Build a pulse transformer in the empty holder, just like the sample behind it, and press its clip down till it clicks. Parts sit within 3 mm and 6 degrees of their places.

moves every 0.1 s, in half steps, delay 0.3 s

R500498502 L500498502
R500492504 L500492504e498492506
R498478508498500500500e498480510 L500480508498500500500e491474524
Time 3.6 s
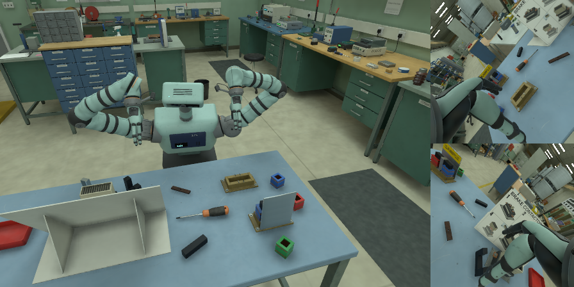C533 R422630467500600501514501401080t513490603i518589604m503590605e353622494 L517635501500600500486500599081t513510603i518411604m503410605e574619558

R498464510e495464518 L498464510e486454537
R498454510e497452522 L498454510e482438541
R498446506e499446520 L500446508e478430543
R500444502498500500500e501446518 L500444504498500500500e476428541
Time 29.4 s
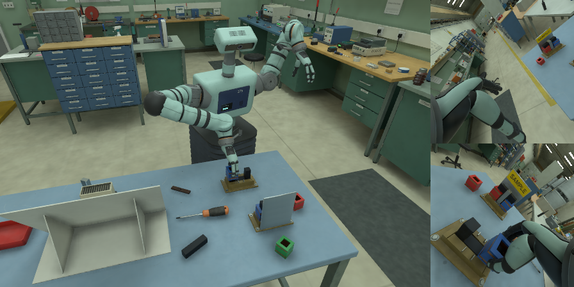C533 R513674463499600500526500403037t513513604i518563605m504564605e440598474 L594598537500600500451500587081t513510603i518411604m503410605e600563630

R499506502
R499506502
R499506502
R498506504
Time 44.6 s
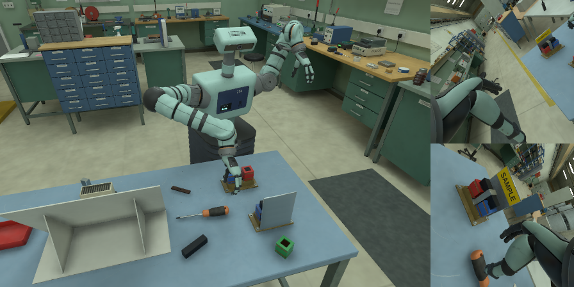C533 R508663429477597490547503412057t513505604i518574605m503575605e436595473 L592599536499600500451500587081t513510603i518411604m503410605e595563628

hold
hold
hold
hold
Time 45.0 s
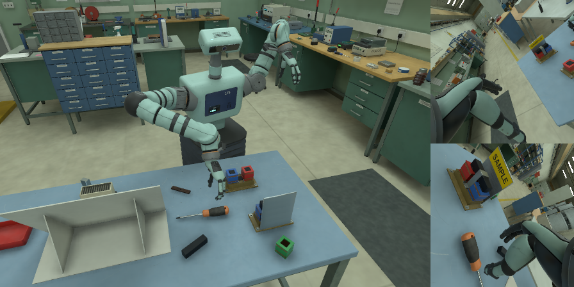C533 R495664424479597491548502412057t513505604i518574605m503575605e429595470 L578598532501600501451500587081t513510603i518411604m503410605e587563626

hold
hold
hold
hold
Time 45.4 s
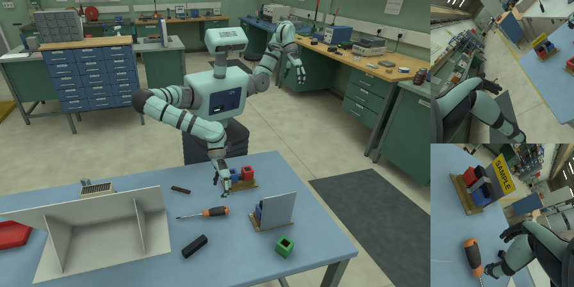C533 R499663425477597490548502412057t513505604i518574605m503575605e429595470 L583599533500600500451500587081t513510603i518411604m503410605e587563626

R502498501t500502500m500499500
R489504480497496503500t500506500i500495500m500495500
R475512456495492507500
R465522436492488508500i500495500m500495500
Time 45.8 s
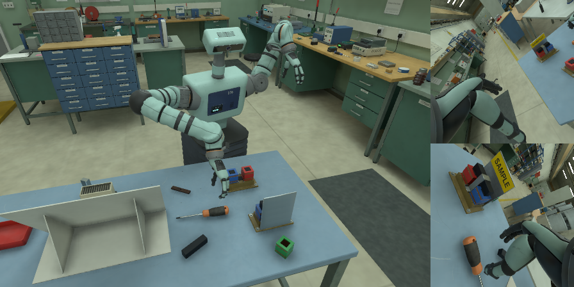C533 R498663425478597491548502412057t513505604i518574605m503575605e429595470 L582598533500600500451500587081t513510603i518411604m503410605e587563626

R460528421490486509500t500503500i500499500m500499500
R459530414489486510500t500508500i500495500m500498500
R459530414489484510500t500502500i500498500m500499500
R460528417489484510500t500508499i500493499m500496500
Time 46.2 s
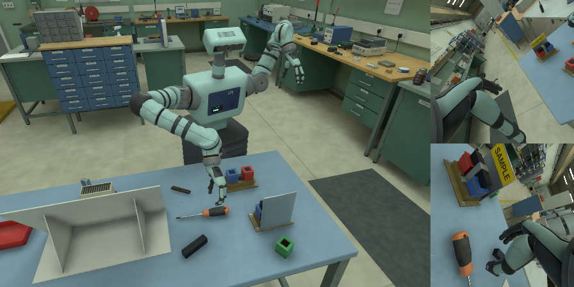C533 R494667416474596486553502415047t513510604i518570605m503570605e428598469 L582598533500600500451500587081t513510603i518411604m503410605e587563626

R459526423489486510500t500497500i500501500m500499500
R467520440490488507500
R477512457491492505500
R490502478495496502500
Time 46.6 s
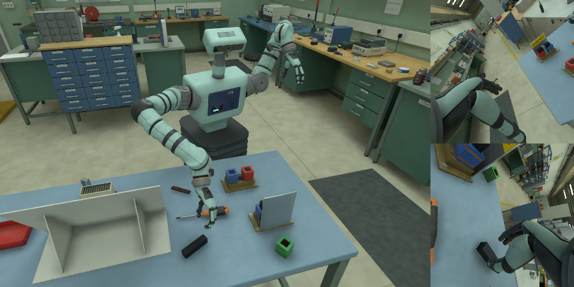C533 R484674396468592476562501422039t513515604i518566605m503568605e429604467 L582598533500600500451500587081t513510603i518411604m503410605e587563626

hold
R501496503
hold
R499500502t500502500i500498500m500498500
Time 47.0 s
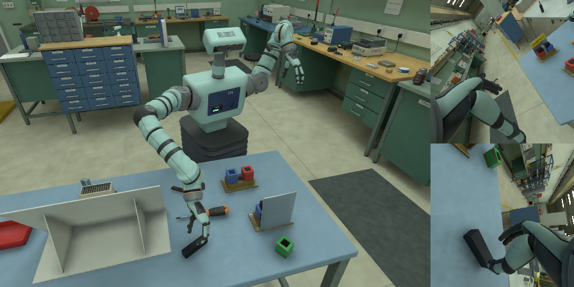C533 R479678386466589470567500426043t513512604i518568605m503568605e431608466 L582598533500600500451500587081t513510603i518411604m503410605e587563626

R498512499t500505500i500497500m500499500
R496526498499498502500t500502500i500498500m500498500
R496532498t500505500i500496500m500498500
R497532501t500499500i500499500m500499500
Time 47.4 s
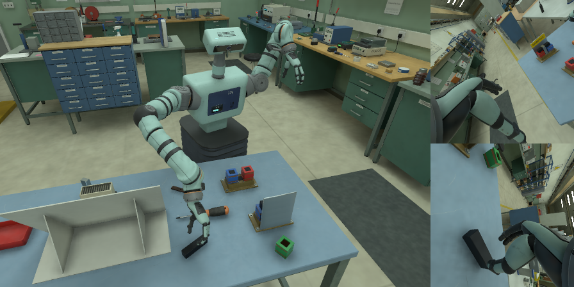C533 R479678386466589469567500426042t513512604i518567605m503567605e431609466 L582598533500600500451500587081t513510603i518411604m503410605e587563626

R499530502
R501522503i500501500
R500512504i500501500
hold
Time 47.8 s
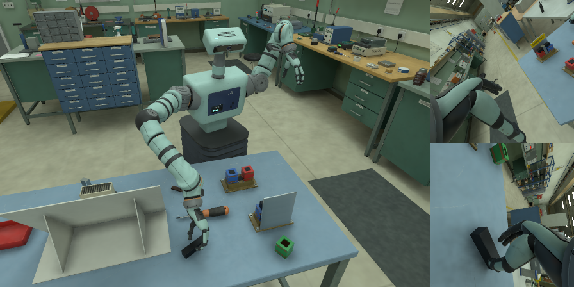C533 R478685385466589469568500426036t513516604i518564605m503565605e433613465 L582598533500600500451500587081t513510603i518411604m503410605e587563626

hold
R499496502
hold
R499496506501500498500
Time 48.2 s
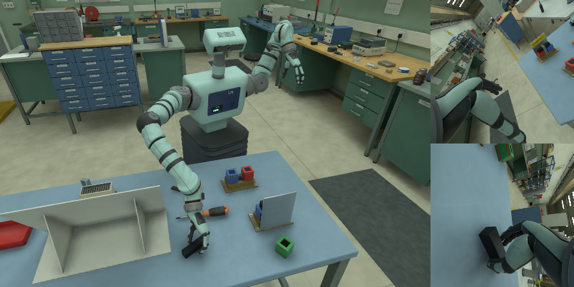C533 R478689385466589469568500426038t513514604i518565605m503565605e433615464 L582598533500600500451500587081t513510603i518411604m503410605e587563626

R500496511
hold
R499496506
hold
hold
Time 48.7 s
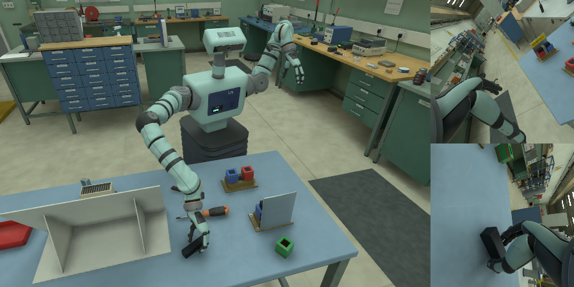C533 R478689386467589469568500426038t513514604i518565605m503565605e433615464 L582598533500600500451500587081t513510603i518411604m503410605e587563626

hold
hold
R497496501
hold
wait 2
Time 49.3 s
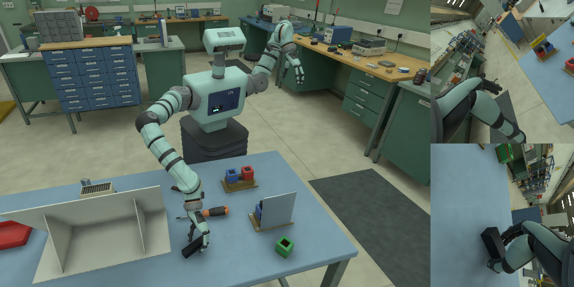C533 R478689386467589469568500426038t513514604i518565605m503565605e432614464 L582598533500600500451500587081t513510603i518411604m503410605e587563626

Rt500505500i500494500m500495500
Rt500511500i500489500m500489500
Rt500512500i500488500m500489500
Rt500502500i500498500m500499500
Rt501504498i500497498m500502499
Rt501512496i500493497m500499498
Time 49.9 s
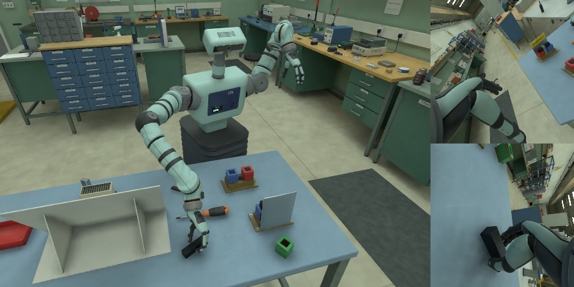C533 R478689386467589469568500426033t513516604i518562606m504563605e432614465 L582598533500600500451500587081t513510603i518411604m503410605e587563626

Rt502516495i500490496m500497498
Rt501514496m500497499
Rt501515496i499488497m500495500
hold
Rm500495499
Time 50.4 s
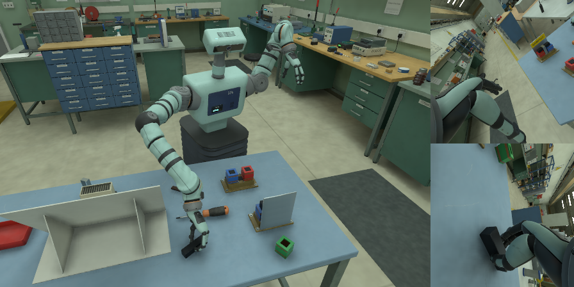C533 R478689386467589469568500426019t513524603i518556605m503557604e432615465 L582598533500600500451500587081t513510603i518411604m503410605e587563626

Rt501516495
hold
R498482504
R500456504
R509434519500502500500
R522424545500506500500
R536432568500512500500
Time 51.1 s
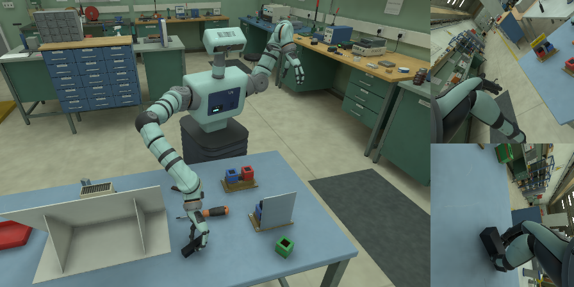C533 R478689386467589469568500426019t513524604i517555605m503556605e432614465 L582598533500600500451500587081t513510603i518411604m503410605e587563626

R545452585500516500500
R550468594500516500500
R552474595502516501500
R552476595502518501500
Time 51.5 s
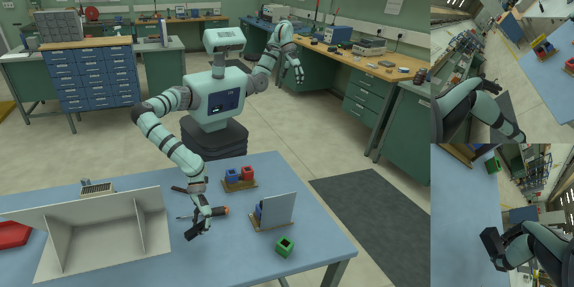C533 R482674395466589471564500423019t513524604i517555605m503556605e429605467 L582598533500600500451500587081t513510603i518411604m503410605e587563626

R551474597500518500500e549470498
R551474597500518500500e555464500
R551474597502518501500
R551474597502516501500
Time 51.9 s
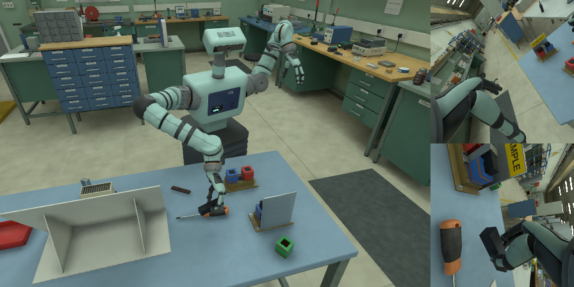C533 R492669412463589475555500417019t513524604i517555605m503556605e433598468 L582598533500600500451500587081t513510603i518411604m503410605e587563626

R551474597502516501500
R551474597502518501500
R551476597500518500500
R550484596500516500500
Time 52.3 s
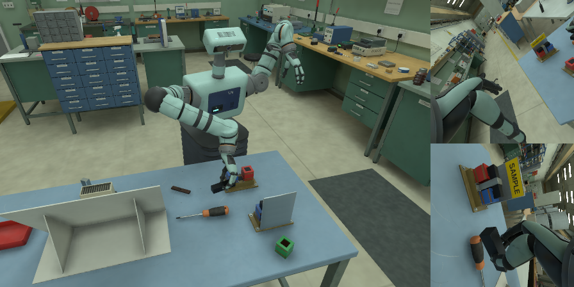C533 R505664436460589480542499409019t513524604i517555605m503556605e445591468 L582598533500600500451500587081t513510603i518411604m503410605e587563626

R546496590502516501500
R536512568502512501500
R517530536500506500500m500495498
R503530512
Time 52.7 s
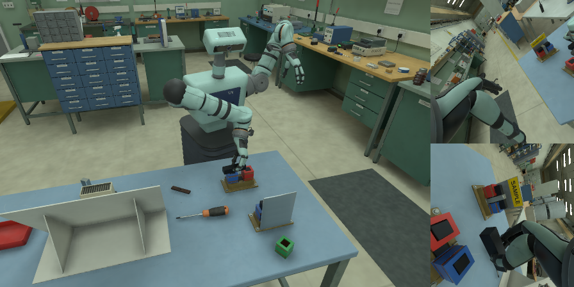C533 R515660454458589485532499405019t513524604i517555605m503556605e463585471 L582598533500600500451500587081t513510603i518411604m503410605e587563626

R498514504
hold
hold
hold
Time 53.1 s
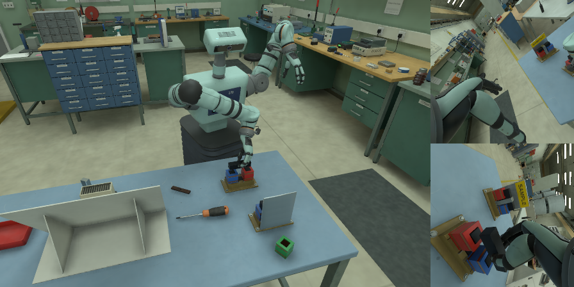C533 R522665466456589488525499403019t513524604i517555605m503556605e474588472 L582598533500600500451500587081t513510603i518411604m503410605e587563626

R499498502
R500504500
R500506500
R499506502e502514495
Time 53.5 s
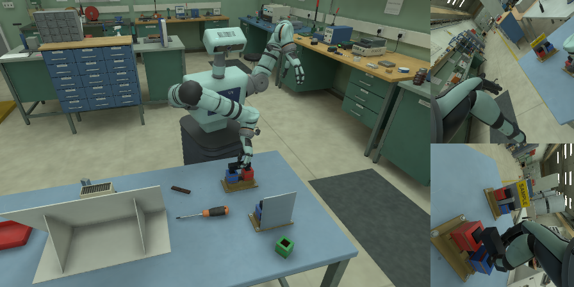C533 R522666466456589488525500403019t513524604i517555605m503556605e474588472 L582598533500600500451500587081t513510603i518411604m503410605e587563626

R499506502
R499506502
R499508502
R497506501
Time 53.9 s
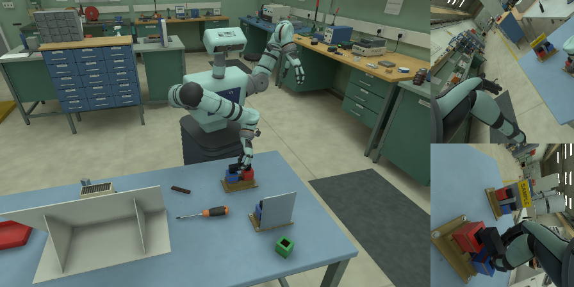C533 R522668466456589488525500403019t513524604i517555605m503556605e474590471 L582598533500600500451500587081t513510603i518411604m503410605e587563626

R497502501
hold
Rm501494498
hold
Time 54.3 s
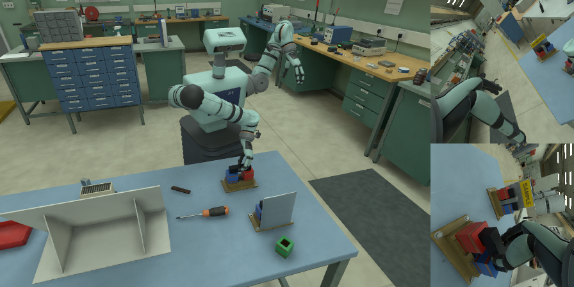C533 R522670466456589488525499403019t512524604i517555605m503556604e475591471 L582598533500600500451500587081t513510603i518411604m503410605e587563626

R497502501t501511497i500492498m500496498
Rt500503499i500498499m500499499
Rt500499500i500501500m500501500
R497500501t500499500i500501500m500501500
R496496500t500498500i500502500m500502500
Rt500498500i500502500m500503500
R497494501t501493500i500507500m500506501
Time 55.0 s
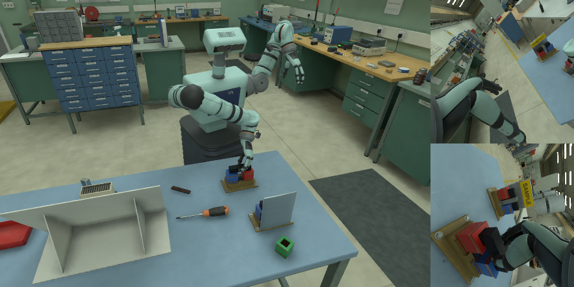C533 R522670466456589488525499403021t511523604i517556605m503557604e475592471 L582598533500600500451500587081t513510603i518411604m503410605e587563626

Rt501488500i500512500m500512501
R499490502t501488501i500511500
R497474501
R492454499500502500500
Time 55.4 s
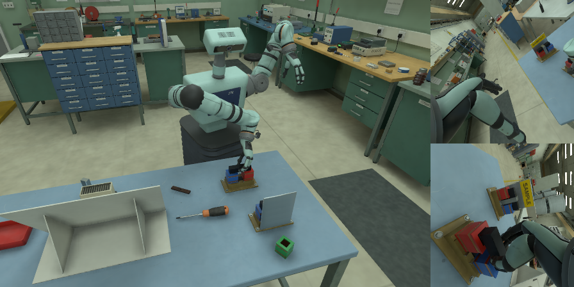C533 R522670466456589488525500403027t512520604i517560605m503560604e475591471 L582598533500600500451500587081t513510603i518411604m503410605e587563626

R474442491499512497500
R452442479498520495500
R435464469499528493500
R427488463499532493500
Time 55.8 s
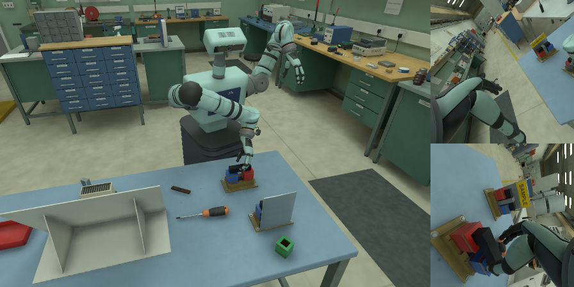C533 R522666465456589489525500403049t512508605i517570605m503570605e473588472 L582598533500600500451500587081t513510603i518411604m503410605e587563626

R423498462499534493500e433508488
R424498464499534493500e432512490
R424496464497534492500
R424496464497534492500
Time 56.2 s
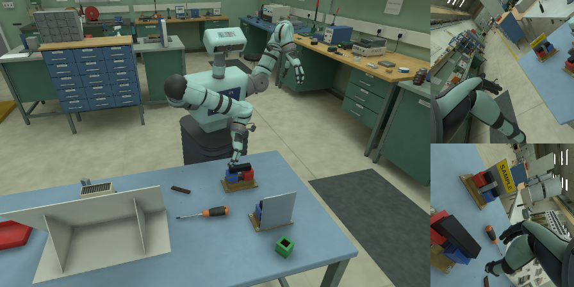C533 R509657459460592496505498400050t513508605i517570605m503570605e459583472 L582598533500600500451500587081t513510603i518411604m503410605e587563626

R424498464497534492500
R424498464499534493500
R424496464499534493500
R426496465497534492500
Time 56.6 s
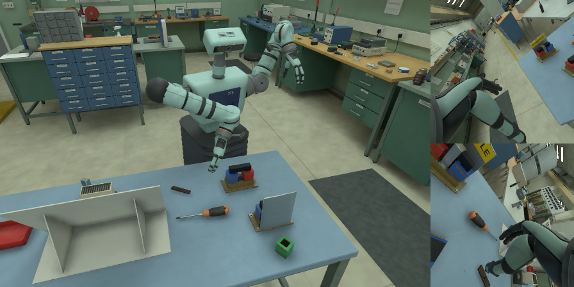C533 R492657451466594505478497402050t513508605i517570605m503570605e443585471 L582598533500600500451500587081t513510603i518411604m503410605e587563626

R428498466497532492500
R434498471499528493500
R449496477498524495500
R465496485499516497500
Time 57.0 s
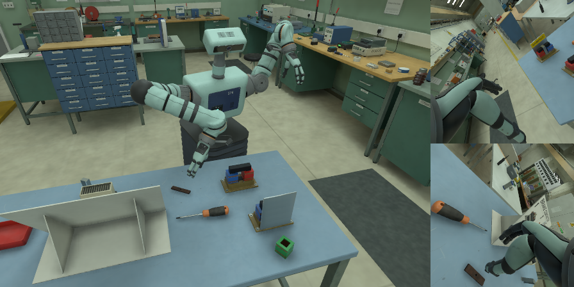C533 R475657444475596511453498412050t513508605i517570605m503570605e429587474 L582598533500600500451500587081t513510603i518411604m503410605e587563626

R483496495498508499500
hold
hold
hold
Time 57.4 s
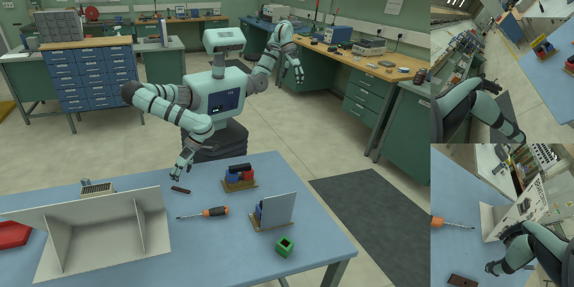C533 R464657439482597515438500421050t513508605i517570605m503570605e420589476 L582598533500600500451500587081t513510603i518411604m503410605e587563626

B499500498
B495500488
B489502472
R496496505 B483503456
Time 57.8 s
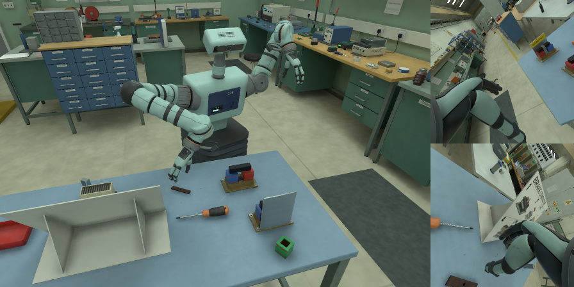C533 R463657438482597514437500423050t513508605i517570605m503570605e420589476 L582598533500600500451500587081t513510603i518411604m503410605e587563626

B478504446
B476504442
B478504445
B482503455
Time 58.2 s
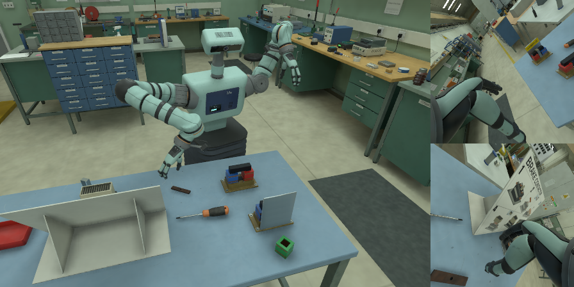C533 R450657445483597516431500428050t513508605i517570605m503570605e410589487 L576599529500600500458500591081t513510603i518411604m503410605e589563623

B489502470
hold
hold
hold
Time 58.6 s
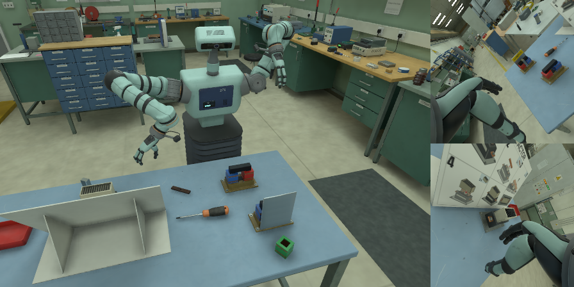C533 R425657464486597518420500440050t513508605i517570605m503570605e393589511 L563598528501600500474500597081t513510603i518411604m503410605e591563615

hold
R499494508500500500500
hold
R500496502
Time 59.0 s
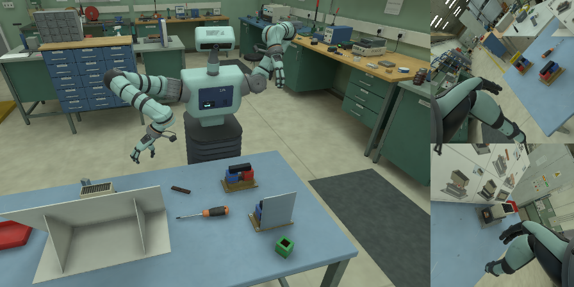C533 R422657466486597519419500442050t513508605i517570605m503570605e391589514 L562599525500600500476500597081t513510603i518411604m503410605e591563614

hold
hold
hold
R480500499498508500500
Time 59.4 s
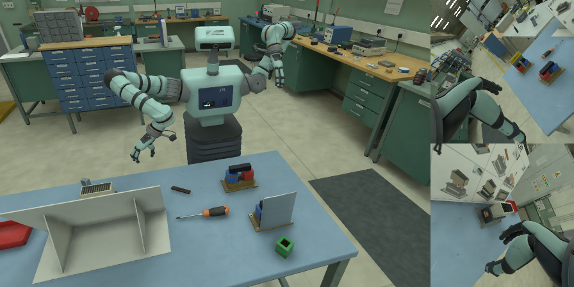C533 R422657466486597519419500442050t513508605i517570605m503570605e391589514 L562598526500600500476500597081t513510603i518411604m503410605e591563614

R456504496494518499500
R438508493492526499500
R425510489492530499500
R419512486492532499500
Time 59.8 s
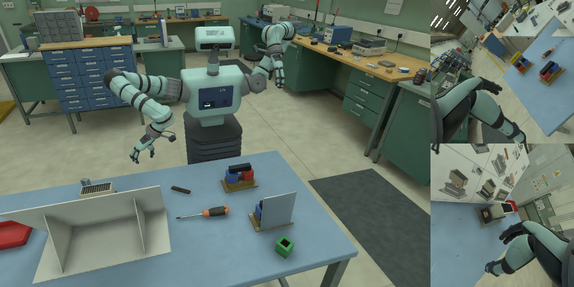C533 R421657465487597519417500444050t513508605i517570605m503570605e390590515 L562598526500600500476500597081t513510603i518411604m503410605e591563614

R419512488490534499500
R421510488490534499500
R421510488490534501500
R421510488490534501500
